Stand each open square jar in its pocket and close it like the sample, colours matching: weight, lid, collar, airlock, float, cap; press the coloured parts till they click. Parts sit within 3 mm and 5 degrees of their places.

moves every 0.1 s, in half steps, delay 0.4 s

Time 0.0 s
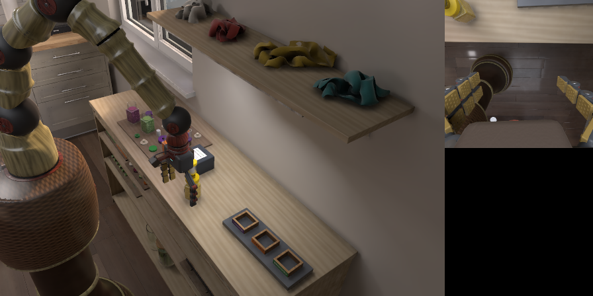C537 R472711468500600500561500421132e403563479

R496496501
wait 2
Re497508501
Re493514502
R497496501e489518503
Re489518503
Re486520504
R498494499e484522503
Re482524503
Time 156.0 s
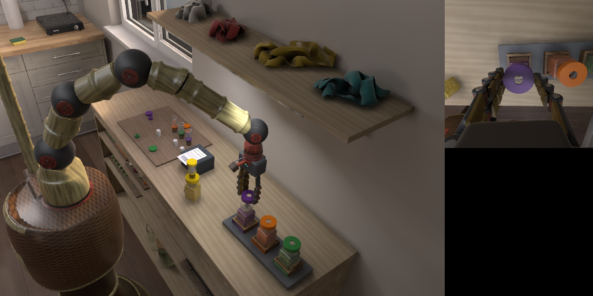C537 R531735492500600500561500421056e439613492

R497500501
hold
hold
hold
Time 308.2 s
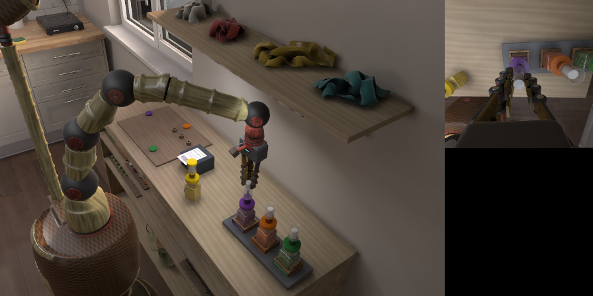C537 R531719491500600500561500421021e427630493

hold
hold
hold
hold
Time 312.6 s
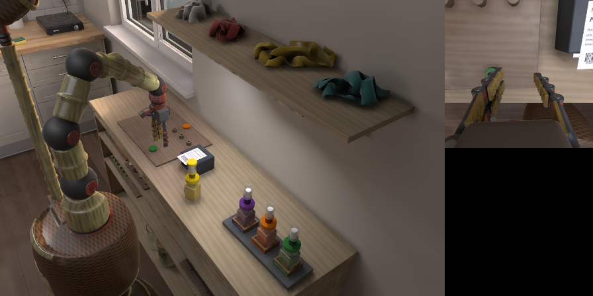C537 R434754601501600499561499421058e393627524

R486518510
R494512504
R498504499
hold
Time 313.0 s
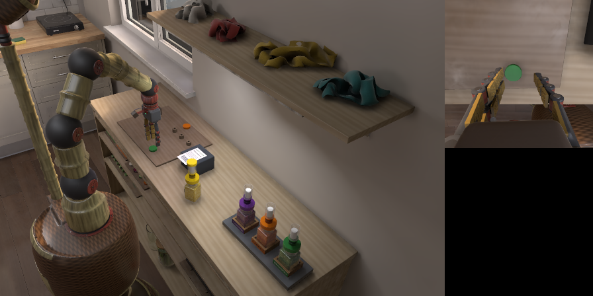C537 R425760609500600499561499421058e392629530

hold
hold
hold
R501498498
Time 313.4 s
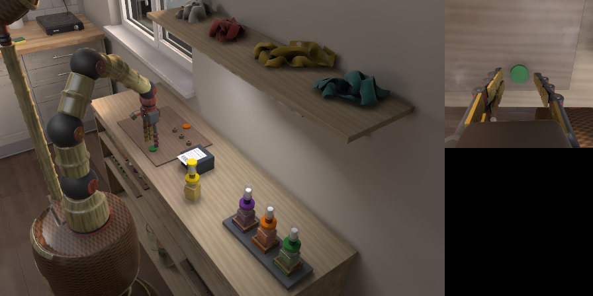C537 R423764611500600500561500421058e392630533

hold
R504498495
hold
hold
hold
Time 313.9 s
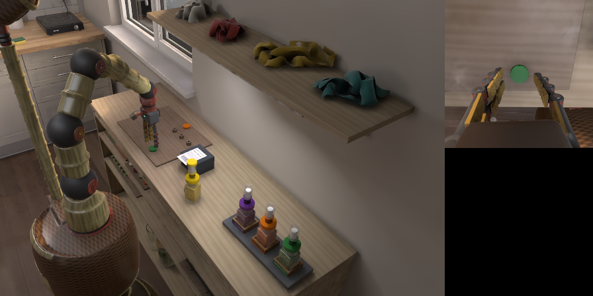C537 R423764611500600500561500421058e392630533

R497508495
R496520494
R496530494
R499528497500500500471
R499520497
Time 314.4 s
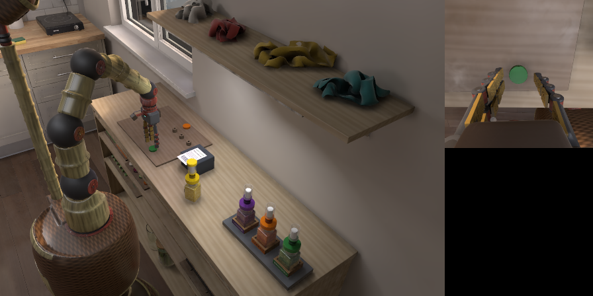C537 R423764611500600500561500421058e392630533

R499510497
R499504496
hold
hold
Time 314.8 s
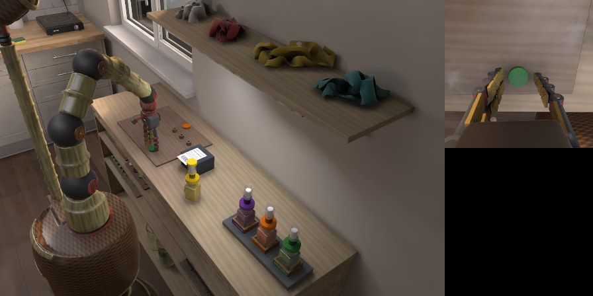C537 R423769610500600500561500421058e393632535

R501496498
hold
hold
R499496497
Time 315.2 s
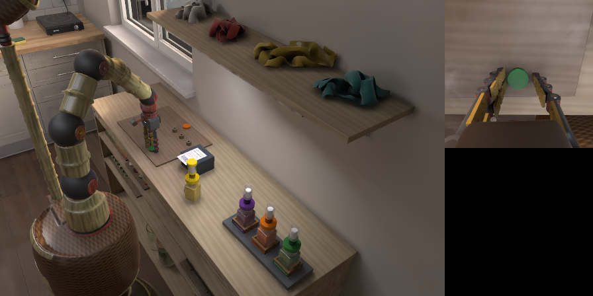C537 R423771610500600500561500421048e394633536

hold
hold
hold
hold
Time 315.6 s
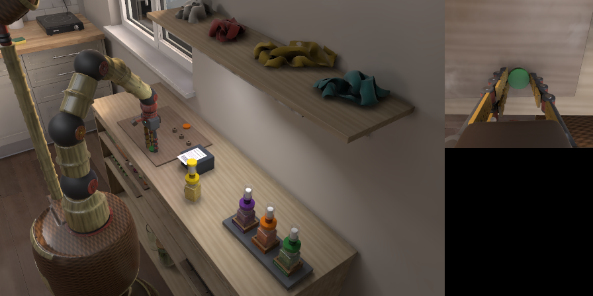C537 R423771610500600500561500421040e394633536

R499496497
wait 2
R499480496
R499462496
R501436496
R502424494
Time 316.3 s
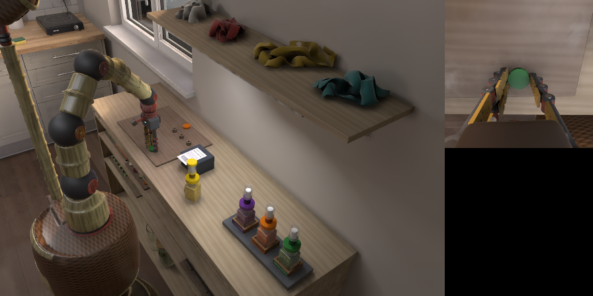C537 R422771610500600500561500421039e394633536

R504418493
R508420488
R514422484
R518426477
